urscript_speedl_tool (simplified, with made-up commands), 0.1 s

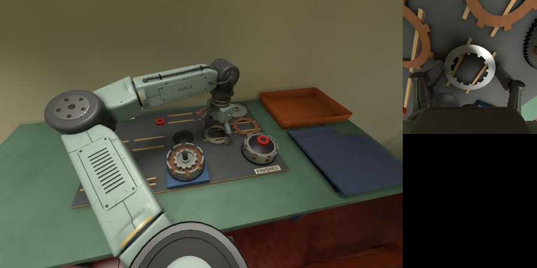R 64 437 433, 0 100 0, 62 0 -78, 102. Base. Camera 1313, 0 71 70, 100 0 0

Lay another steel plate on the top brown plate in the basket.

speedl(in_tool([0.000, 0.000, -0.050, 0.00, 0.00, 0.00]), a=5)
rq_move(51)
set_base([0.000, 0.000, 0.00])
